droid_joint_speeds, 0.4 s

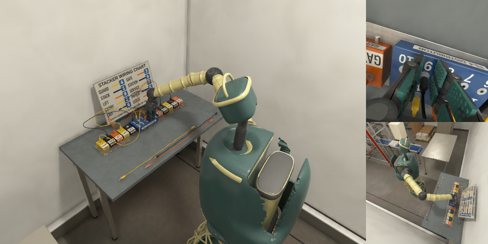R joints 107 42 46 76 -75 -55 36, 911 -420 923, 17 -3 -98, 15 99 -1, 21. Torso joints 723. Base. Camera -202 829 2212, 42 -65 -63, -83 -55 1

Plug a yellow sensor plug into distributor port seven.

[0.08, 0.02, -0.02, 0.04, 0.02, -0.05, 0.00, 0.81, 0.000, 0.000, 0.000, 0.000]
